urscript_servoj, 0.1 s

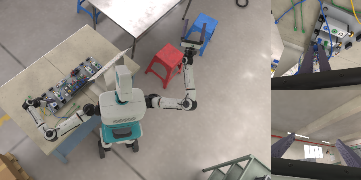R joints 39 144 -18 105 -16 -25 -14, 382 -534 862, 74 -25 63, -13 -96 -23, 128. L joints 105 119 -103 90 124 -86 -53, 273 539 162, 38 -54 -75, 47 81 -35, 14. Torso joints 394. Base. Camera -562 187 1995, 41 -18 -90, -19 -98 10
servoj([0.6759, 2.5116, -0.3138, 1.8257, -0.2810, -0.4420, -0.2406]) # right
rq_move(0) # right
servoj([1.8291, 2.0823, -1.7995, 1.5785, 2.1642, -1.4939, -0.9273]) # left
rq_move(227) # left
set_torso([0.394])
set_base([0.000, 0.000, 0.0000])

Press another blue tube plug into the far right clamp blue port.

servoj([0.6749, 2.5121, -0.3136, 1.8255, -0.2801, -0.4425, -0.2406]) # right
servoj([1.8783, 2.0736, -1.8604, 1.5459, 2.1010, -1.4662, -1.2976]) # left
rq_move(255) # left
